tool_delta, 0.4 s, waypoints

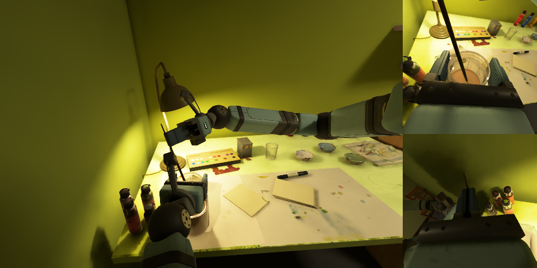R -94 205 443, -79 9 -61, -55 35 76, 3. L -52 320 404, 14 21 97, 99 0 -14, 75. Camera 487, -3 41 91, 100 6 0

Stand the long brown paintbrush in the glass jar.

R450509502500500500499 L500499500500499500495
